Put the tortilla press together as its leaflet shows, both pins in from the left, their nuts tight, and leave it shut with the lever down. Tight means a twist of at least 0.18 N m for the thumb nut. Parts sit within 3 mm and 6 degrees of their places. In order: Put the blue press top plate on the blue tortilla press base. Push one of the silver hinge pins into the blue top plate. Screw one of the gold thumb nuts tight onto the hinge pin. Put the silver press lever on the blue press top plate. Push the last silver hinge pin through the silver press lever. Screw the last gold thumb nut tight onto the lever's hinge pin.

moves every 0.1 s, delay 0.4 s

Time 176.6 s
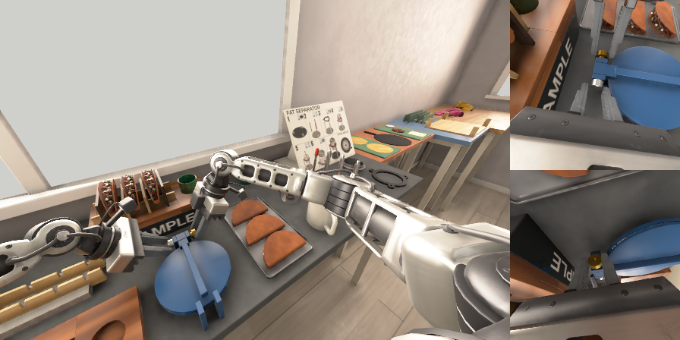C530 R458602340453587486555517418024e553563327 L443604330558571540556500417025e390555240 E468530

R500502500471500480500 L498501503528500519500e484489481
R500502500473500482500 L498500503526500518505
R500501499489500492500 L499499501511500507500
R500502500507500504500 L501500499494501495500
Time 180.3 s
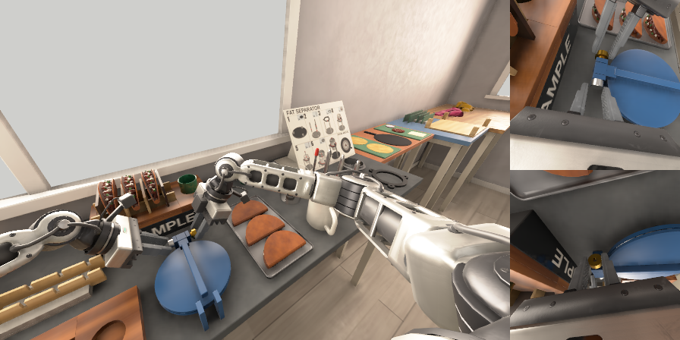C530 R458602339448585493553526420024e557563327 L443604330562571533555491417026e391553242 E468530

R501502500473500481500 L498499503527500518505
R501502500489500492500 L499499502512500507500e495492495
R501502500507501504500 L500499501494500495500
R501502501520501513500 L501501499480500487500
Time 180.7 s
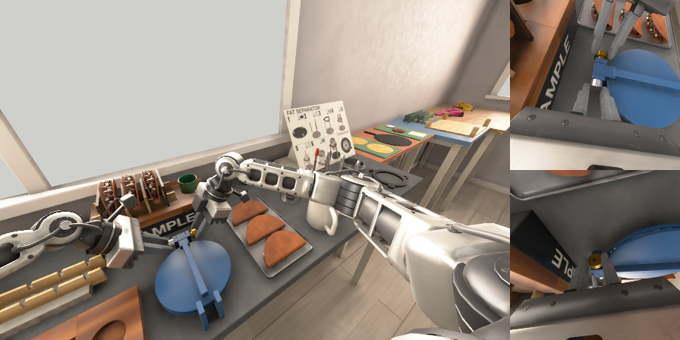C530 R458602340460588474556502417024e548561329 L443604330553571548555515418021e388551238 E468530

R501502501526500516500 L501501498475501483500
R501502501524500515500 L502500498478501484500
R501502501515499510500 L502499499486500490489
R501502501497499497500 L501500501503500502500
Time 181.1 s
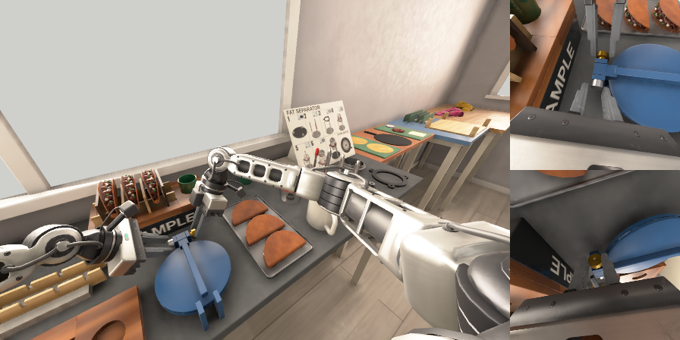C530 R458602339458588477555505417024e549561329 L443604330553571547556512418026e388550239 E468530

R501502501480500485500 L499501503519500514500
R501502500471500480500 L498501503528500519500
R501502500473500482500 L498500503527500518506
R501502500489500492500 L499499502512500507500
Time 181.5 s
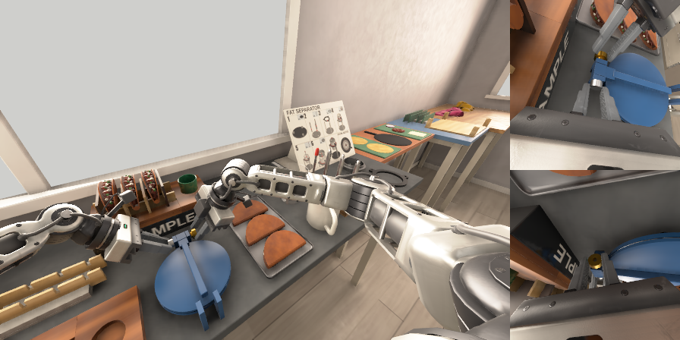C530 R458602340445584496553531421024e559563327 L443603330564570531555486417020e392553243 E468530

R501502500507501504500 L501500500494501495500
R501503501520501513500 L501501498480500487500
R501503501526500516500 L501500497474500483500
R501502501524500515500 L501499498477501485500
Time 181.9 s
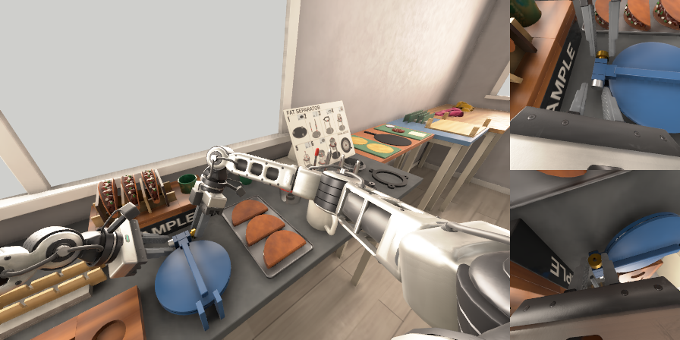C530 R458602339466587464556488418024e542560329 L443603331548568556554528420026e387549236 E468530

R501502501515499510500 L502500500486501490488
R501502501497499497500 L501501502503500502500
R501502501480500485500 L499501502520499514500e487490486
R501503500471500480500 L498501503528499520500
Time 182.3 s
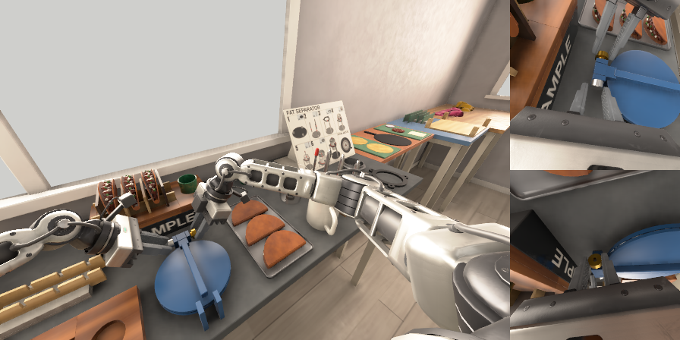C530 R458602339447585493553527420024e557562327 L443603330562571533555490417026e391552242 E468530

R501502500473500481500 L498500503527500518505
R501502500489500492500 L499499502512501507500
R501502500507501504500 L501500500494501495500
R501503501521501513500 L501501498480500487500
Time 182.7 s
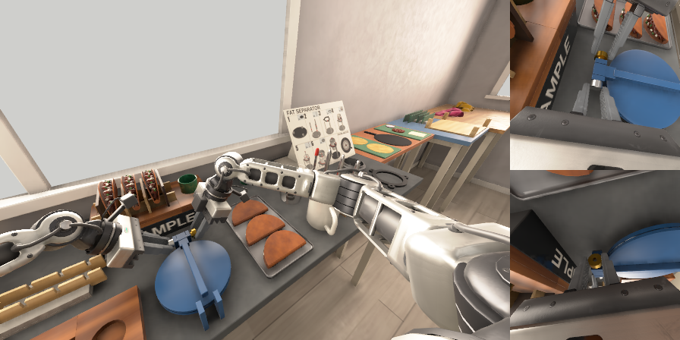C530 R458602340460588474556501417024e548561329 L443604330552571548555515418021e388549239 E468530

R501502501526500516500 L500500498475500483500
R501502501523500515500 L502499498477501484500
R501502501515499510500 L503500500485501490489
R501502501497499497500 L501501501503500502500
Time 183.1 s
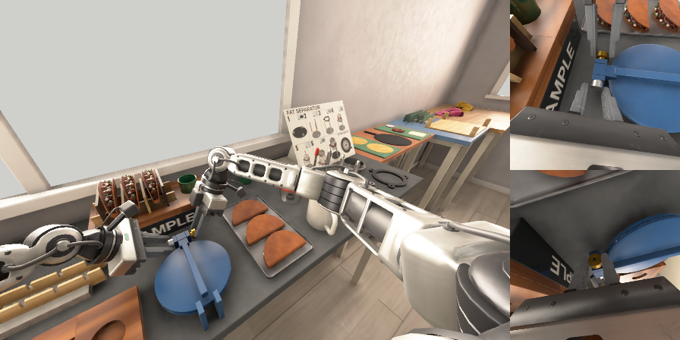C530 R458602339458588477555505417024e549561329 L443604330553571547555512418026e388549239 E468530

R501502501480500485500 L498501502520500514500
R501503501472500480500 L497501503528499519500e484483482
R501502500473500481500 L497500503528500519500
R501502500483500488500 L498499502518501512494
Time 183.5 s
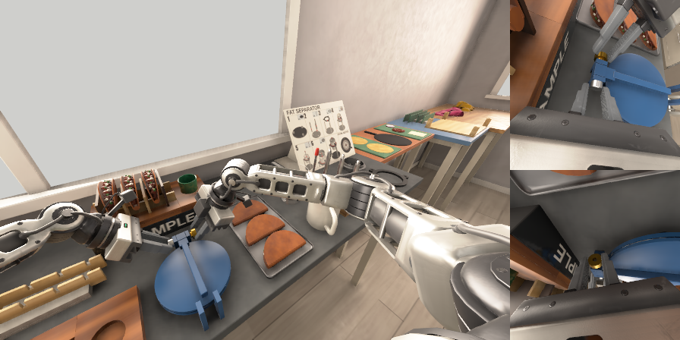C530 R458602340447585493554527420024e557562327 L443603330563570533555490417020e391552243 E468530

R501502500494500495500
L499499501
hold
R501502500501500500500 L499499501500500499514
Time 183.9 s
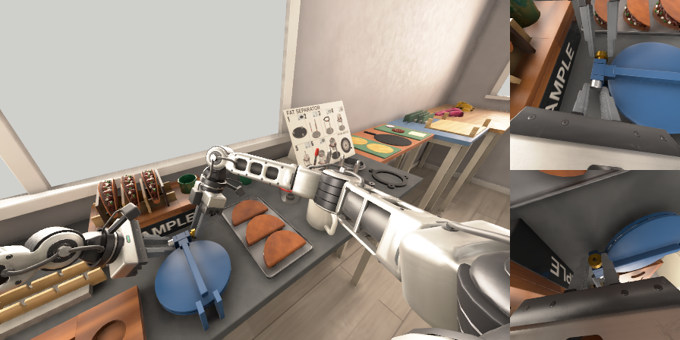C530 R458602339468587461555484418024e541559329 L443604330546567558552532421020e387545237 E468530

R501502501506500503500 L499499501495500496506
R501502501513500508500 L501501499487500492500
R501503502522500513500 L500501499480499487500
R501503502526500517500 L500501498475500483500
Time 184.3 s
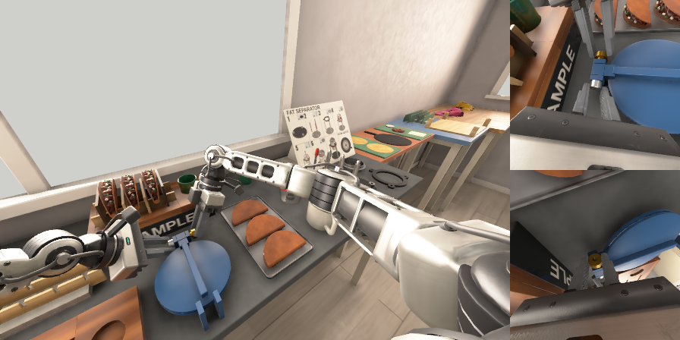C530 R458602339468586461555483418024e540559329 L443603331546567558552532421033e386545237 E468530

R501502501523500515500 L501500498478500484500
R501502501515500510500 L503500500486500490488
R501502501497500497500 L501500501503500503500
R501502501480499486500 L499501503520500514500
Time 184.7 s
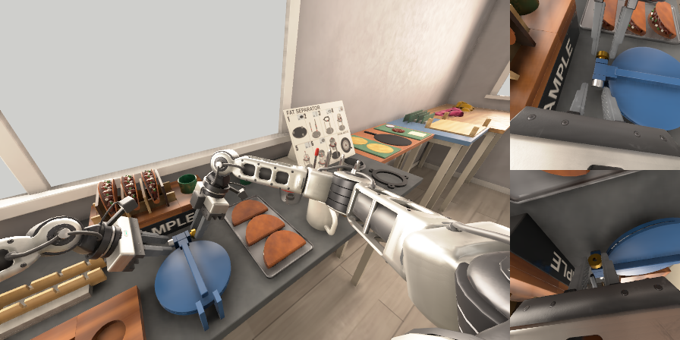C530 R458602340452587486555517418024e554561328 L443604330558571539556500417026e390550241 E468530

R501503501472499480500 L499501504528500519500
R501502500473500481500 L499499504527500518505
R501502500489501491500 L500498503512500507500
R501503500507501504500 L501499500494500495500
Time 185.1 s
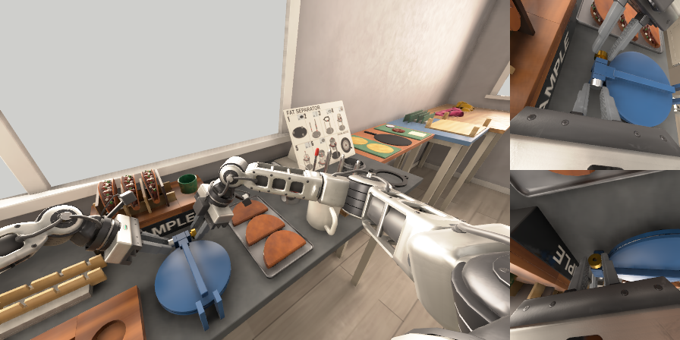C530 R458602340453587484555515418024e553561328 L443604330558571540555502417020e390549241 E468530

R502503501521500513500 L500501498481500487500
R501503502526500517500 L500501498475500483500
R501502501523500515500 L502500499477501484500
R501502501515500509500 L503499500485501490489
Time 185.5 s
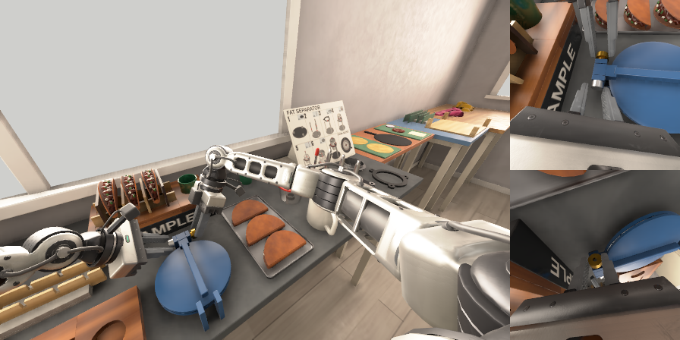C530 R458602339465588466556490417024e542559329 L443604330548568554554526420025e387546237 E468530

R502502501497499497500 L501500501503500502500
R502503501480500486500 L498501503520499514500e487487486
R502503501472500480500 L497501503528499519500
R502502500473500481500 L497500503527500518505
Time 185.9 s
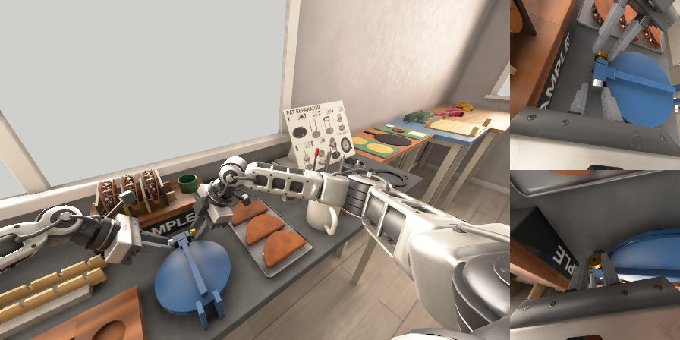C530 R458602339445584497553531421024e559562327 L443603330565570530554485417021e392551244 E468530

R501502500489500491500 L498499502512501507500
R501503501507500503500 L500500500494501496500
R502503501520500513500 L500500498481500487500
R502503502526500517500 L501500498475500483500
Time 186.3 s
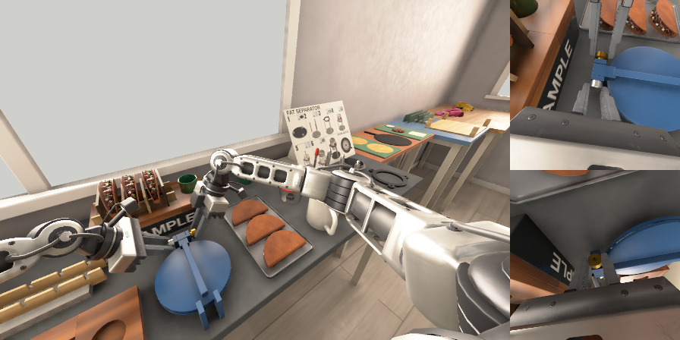C530 R458602339465587466556490418024e543559329 L443604331548569555554526420026e387545238 E468530

R502502501524500515500 L502500499477500484500
R502502501515500509500 L503500500485500490489
R502502501497500497500 L501501501503500502500
R502503501480500486500 L498500503520500514500
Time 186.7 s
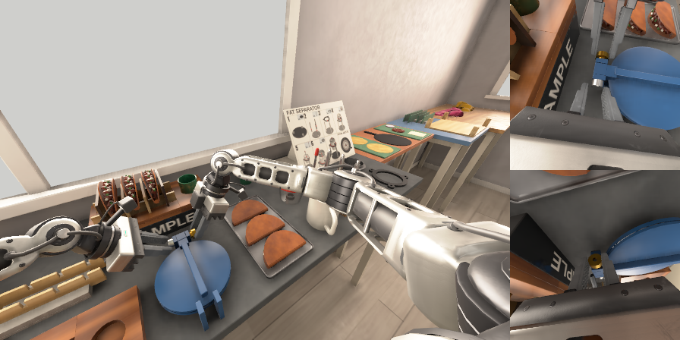C530 R458602340452587486555517418024e554561328 L443603330559571539556500417026e390549241 E468530

R502503501471499480500 L498500504528499520500
R502502500473500481500 L498499503527500518505
R502502500489500491500 L499499502512501507500e495490494
R502503501507500503500 L499499501494500496500
